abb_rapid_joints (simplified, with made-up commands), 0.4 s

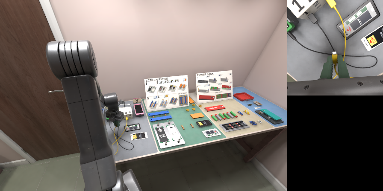R joints 13 35 102 0 43 39, 448 -161 897, 0 0 -100, -79 -62 0, 11. Torso joints 457. Base. Camera -94 -47 1516, 70 -43 -58, -52 -85 0
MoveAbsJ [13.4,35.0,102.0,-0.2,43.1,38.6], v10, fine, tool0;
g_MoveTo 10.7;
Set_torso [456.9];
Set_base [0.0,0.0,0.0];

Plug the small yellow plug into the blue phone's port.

MoveAbsJ [2.7,39.6,94.3,-0.1,46.1,30.4], v300, fine, tool0;
g_MoveTo 0.0;
